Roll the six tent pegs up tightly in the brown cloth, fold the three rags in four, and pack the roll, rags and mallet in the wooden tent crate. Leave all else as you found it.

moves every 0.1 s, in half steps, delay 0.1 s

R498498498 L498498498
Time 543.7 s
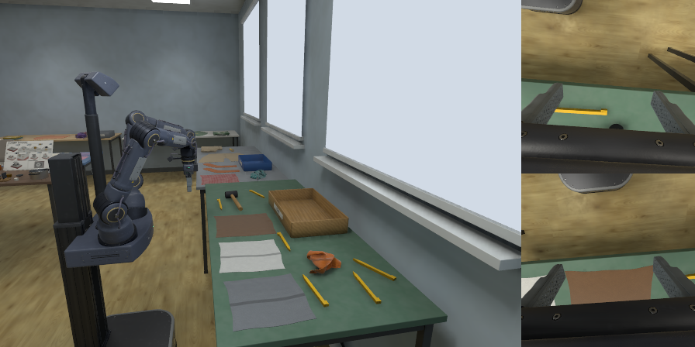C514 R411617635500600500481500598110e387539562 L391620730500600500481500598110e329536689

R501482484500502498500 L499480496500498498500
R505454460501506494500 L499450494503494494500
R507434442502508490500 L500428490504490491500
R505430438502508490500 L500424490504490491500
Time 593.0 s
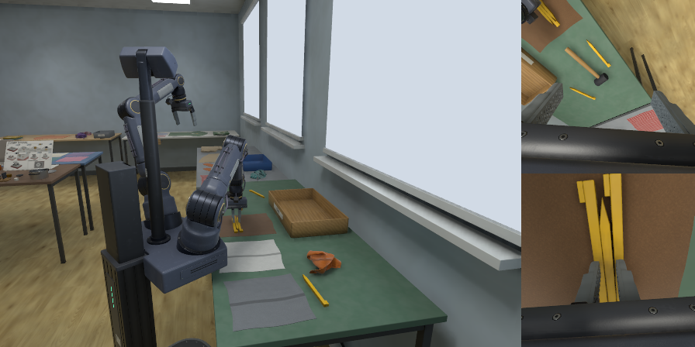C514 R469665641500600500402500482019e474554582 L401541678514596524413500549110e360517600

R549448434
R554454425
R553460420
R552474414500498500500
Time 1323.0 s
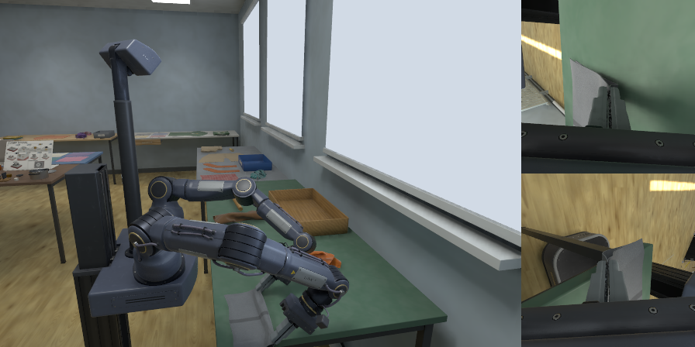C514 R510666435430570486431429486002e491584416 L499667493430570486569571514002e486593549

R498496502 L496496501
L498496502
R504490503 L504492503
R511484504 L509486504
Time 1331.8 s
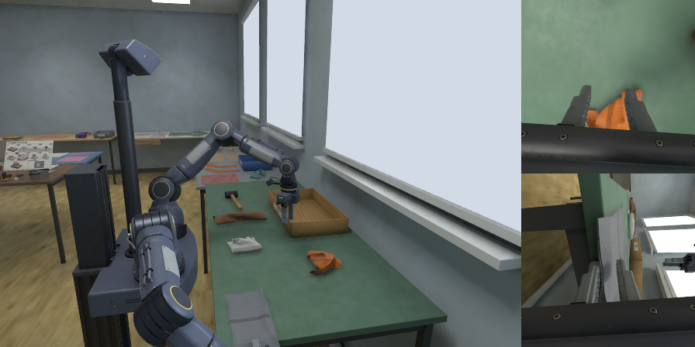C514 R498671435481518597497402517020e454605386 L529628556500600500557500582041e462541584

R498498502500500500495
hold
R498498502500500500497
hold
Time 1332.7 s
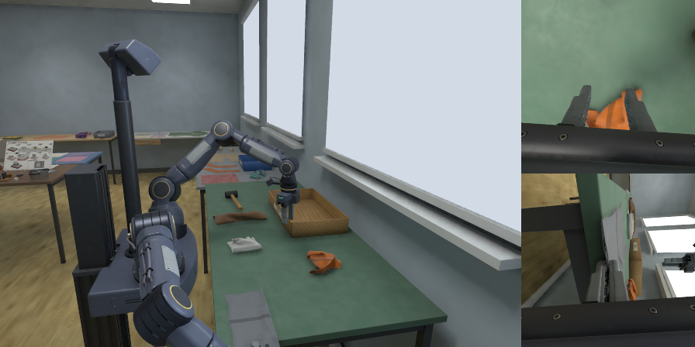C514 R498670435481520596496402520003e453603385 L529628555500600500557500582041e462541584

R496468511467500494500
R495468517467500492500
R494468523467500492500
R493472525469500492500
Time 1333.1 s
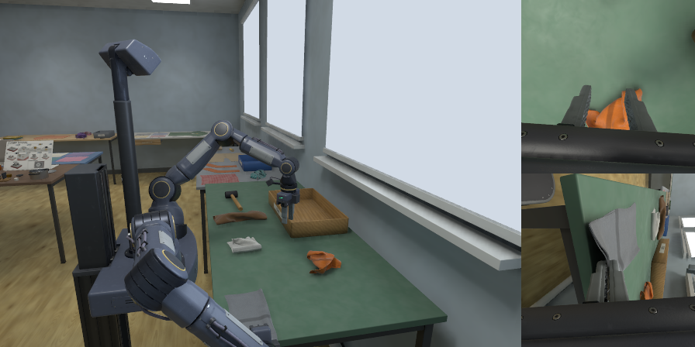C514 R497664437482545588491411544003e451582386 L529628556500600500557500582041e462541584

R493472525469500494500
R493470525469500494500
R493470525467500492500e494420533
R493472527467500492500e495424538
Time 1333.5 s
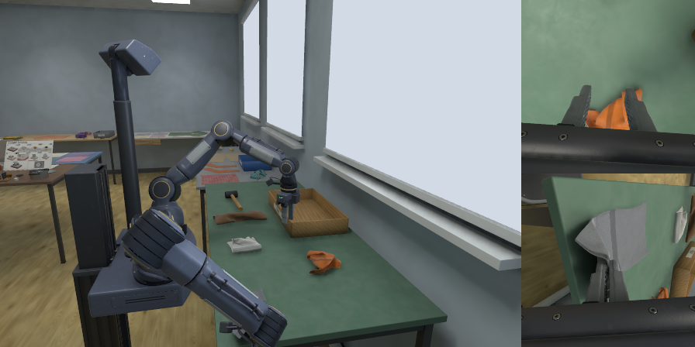C514 R496658442485565575488424563003e450564391 L529628556500600500557500582041e462541584

R493474527467500494500e500426545
R493480529467500494500
R492486533467500494500
R492488535467500494500
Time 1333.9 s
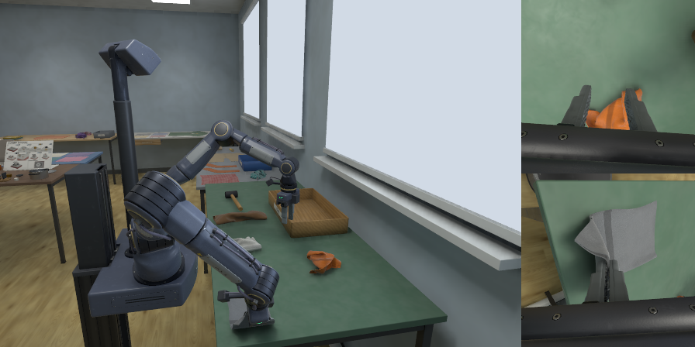C514 R495653448488582556484442580003e450548400 L529628556500600500557500582041e462541584

R492488533467500494500
R490486531467500492500
R490486531467498492500
R490486533467500494500
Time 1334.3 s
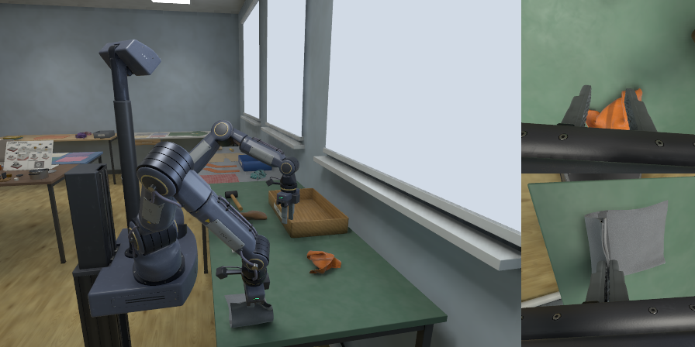C514 R494651455493594535482465592003e452536412 L529628556500600500557500582041e462541584

R492486531467500494500
R494490519479500494500
hold
R498498500
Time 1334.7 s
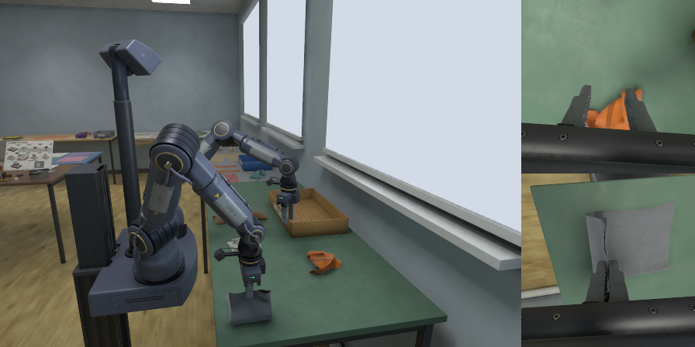C514 R493648461497599514480486597003e454529424 L529628556500600500557500582041e462541584

hold
hold
hold
hold
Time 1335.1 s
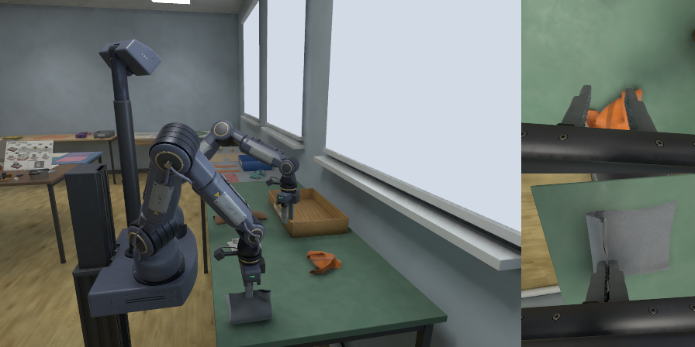C514 R493648460497599514480486597003e454529424 L529628556500600500557500582041e462541584

hold
R496504513488500498500
R491508527474500495500
R492510533469500494500
R492508531469500494500
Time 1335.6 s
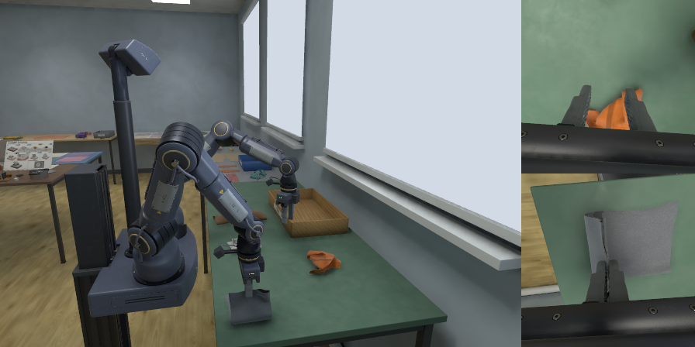C514 R492649463498600505480495598003e458529428 L529628555500600500557500582041e462541584

R490508531469502494500
R492508531469502492500
R492510531471500493500
R493510529471500493500e557524565
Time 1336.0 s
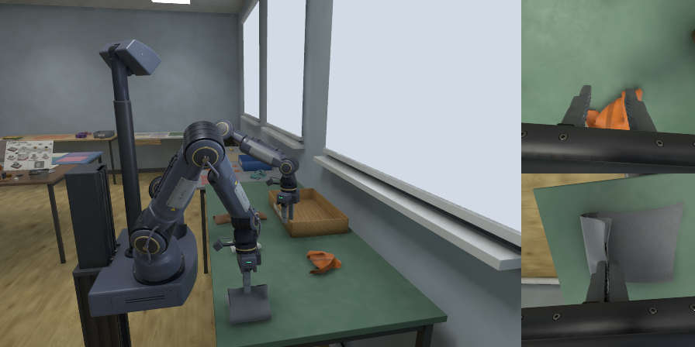C514 R491651470503598482481518596003e469530440 L529628556500600500557500582041e462541584

R493514527472502495500
R493520527474500495500
R491522525475500493500
R491522525475500493500
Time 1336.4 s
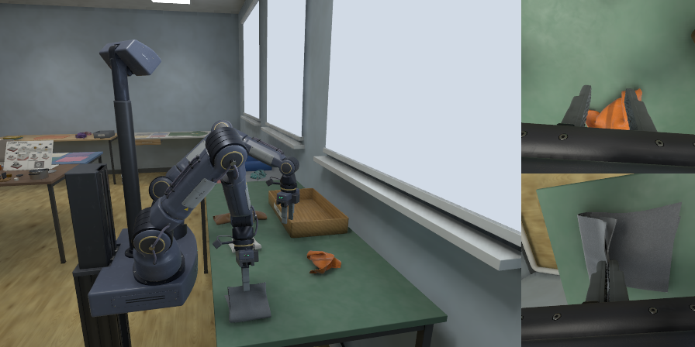C514 R490655476507593463482538591003e480535454 L529628556500600500557500582041e462541584

R493522525474500495500
R493522525476500496500
R493524525479500494500
R492524521481500494500
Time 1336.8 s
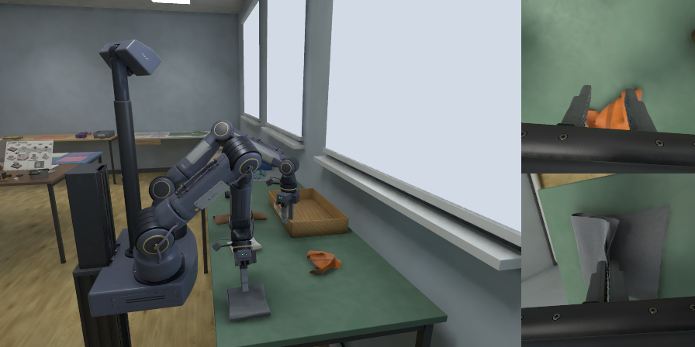C514 R489660481510584446483555582003e488544473 L529628556500600500557500582041e462541584

R492526521480500496500
R494524521482500497500
R496516513488500498500
hold
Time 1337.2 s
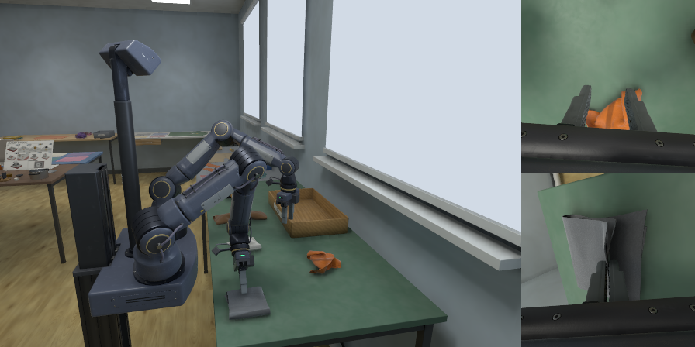C514 R487665486513575435485566573003e491553488 L529628556500600500557500582041e462541584

hold
hold
hold
hold
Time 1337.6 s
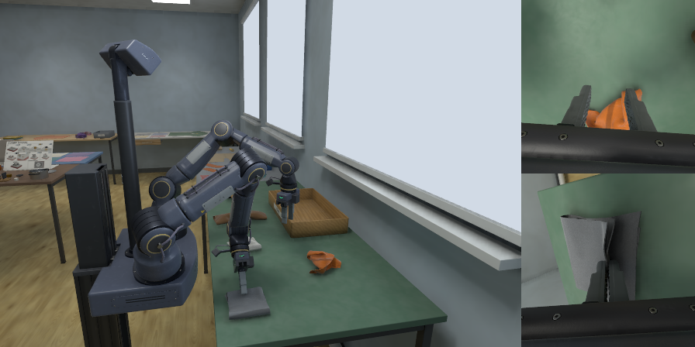C514 R487666486513573433486568572003e491554490 L529628556500600500557501582041e462541584

hold
hold
R500500498
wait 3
R498496500500500500511
R498496500500500500519
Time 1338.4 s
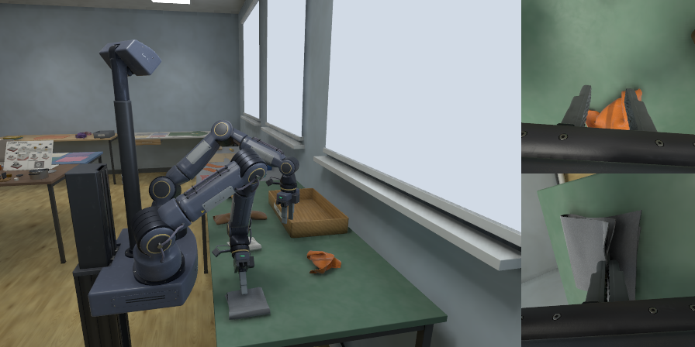C514 R488666486513574433486568572003e492554489 L529628556500600500557501582041e462541584

R498496500
R498496498
R498496498
R498496500
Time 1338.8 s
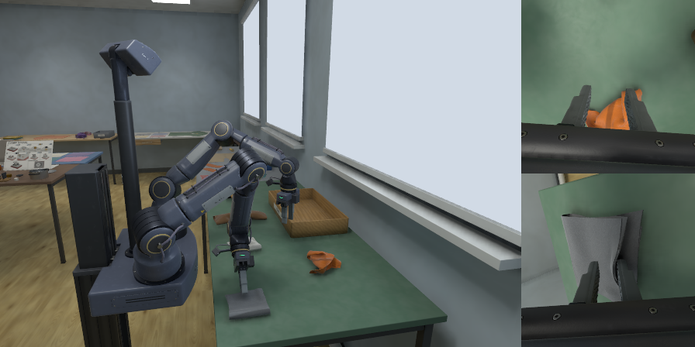C514 R488665486513574433485568572022e491554489 L529628556500600500557501582041e462541584

R495490507
R494484513
R495480517
R495480517
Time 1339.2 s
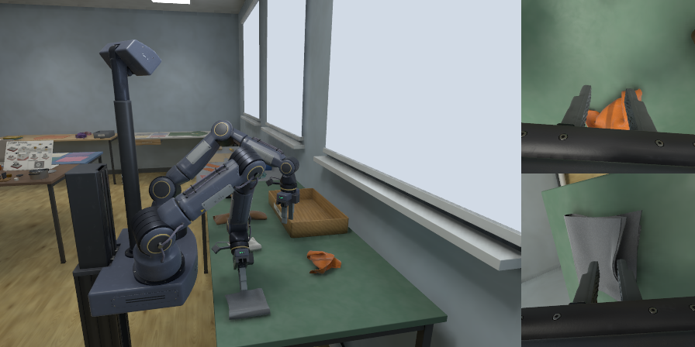C514 R487663488513573433485568572022e490553489 L529628556500600500557501582041e462541584

R495480517
R495482515
Re500500498
R498496502
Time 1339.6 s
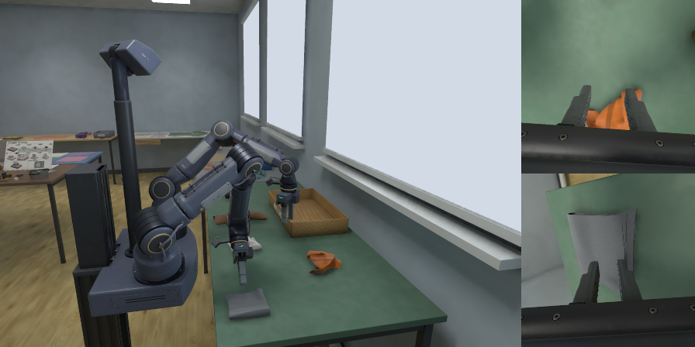C514 R486659492513574434486568572022e489550490 L529628556500600500557501582041e462541584

hold
hold
R500486500512500502504
R502472500526500505508
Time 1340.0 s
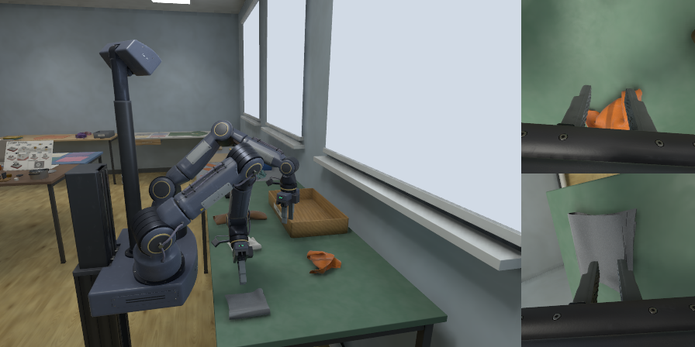C514 R486659492513574434485567573022e489550489 L529628556500600500557501582041e462541584

R502464500533500506500
R502464500533500506503
R507470497531496508500
R514474490529490509503
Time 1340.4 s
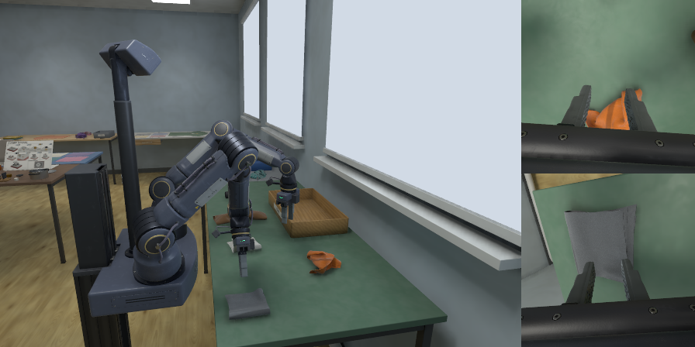C514 R487652492509588453482548586032e485540473 L529628556500600500557501582041e462541584

R516474489529486509500
R517472487529486509500
R515472486529488509500
R514474488529488509505
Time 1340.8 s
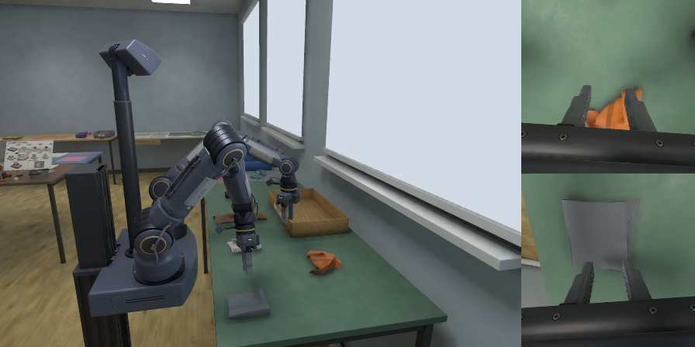C514 R491646490506596474471527592035e478533455 L529628556500600500557501582041e462541584

R514474488529486509500e463492424
R514474490527488509500
R509482494517492505500
hold
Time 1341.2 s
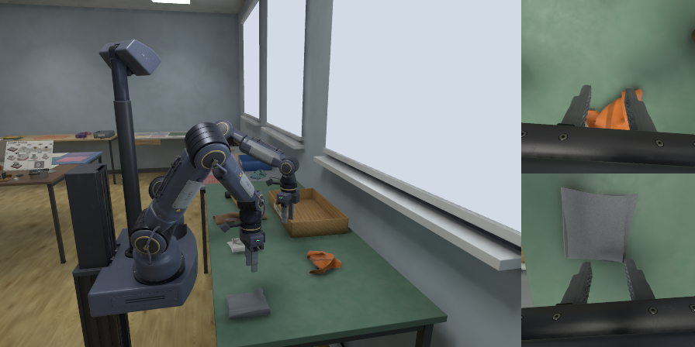C514 R494641487501600494462506592040e469530439 L529628556500600500557500582041e462541584

hold
hold
hold
hold
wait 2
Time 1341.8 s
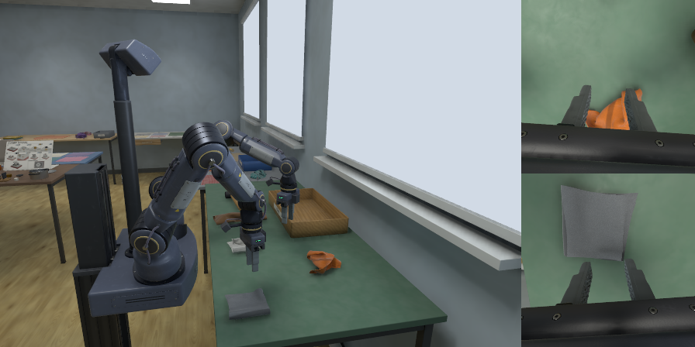C514 R495641487501600495461505592040e468530438 L529628556500600500557500582041e462541584

R496500501
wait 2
R498498500
R515492505502496498500
R546482515507486495500
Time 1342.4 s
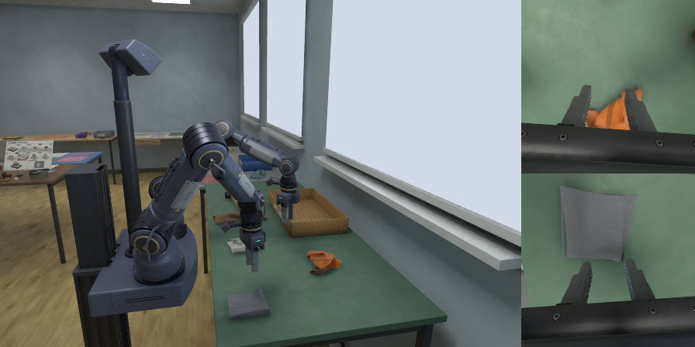C514 R494641487501600495461505592040e468530438 L529628556500600500557500582041e462541584

R571476521510478492500
R579474523510476492500
R577474524510476492500
R575476526510478492500
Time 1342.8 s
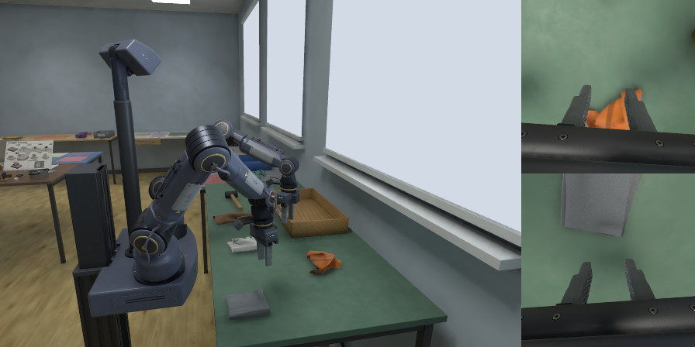C514 R507637491506600501450502586040e470532437 L529628556500600500557500582041e462541584

R574482530510480492500
R572490538508484491500
R571496544505486493500e548538515
R571498546505486493500e550542517
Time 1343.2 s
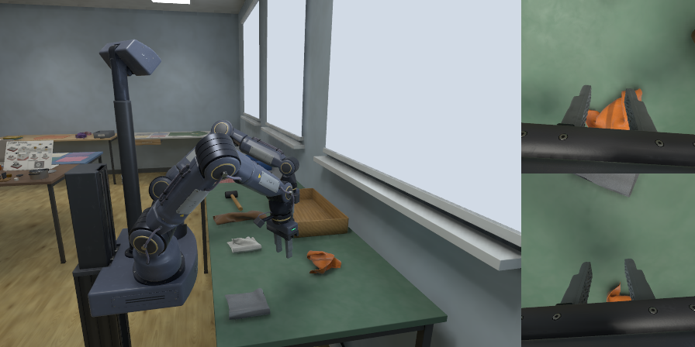C514 R524633498510599509437499578040e477537437 L529628556500600500557500582041e462541584

R571500546505488493500e547542521
R569498543505488493500
R567498543507486493500
R569498545508486491500
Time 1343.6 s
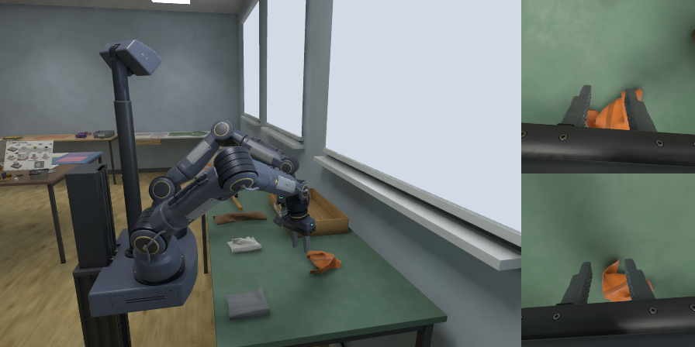C514 R539633507513598514430499572040e487546442 L529628556500600500557500582041e462541584

R553500534505490493500
R525498517
hold
R496498499
